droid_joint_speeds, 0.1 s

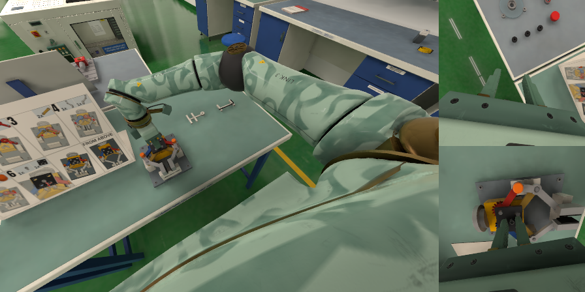R joints 92 5 -102 72 -118 93 121, 508 1 80, 0 -1 -100, -99 -14 0, 15. L joints 106 119 -89 126 -144 103 26, 279 596 231, 29 36 -89, 79 -61 1, 44. Torso joints 354. Base. Camera 121 -37 528, 47 -29 -83, -52 -85 0

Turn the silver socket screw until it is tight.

[0.13, 0.00, -0.19, 0.09, 0.18, -0.21, -2.01, 0.86, 0.00, 0.00, 0.00, 0.00, 0.00, 0.00, 0.00, 0.60, 0.000, 0.000, 0.000, 0.00]
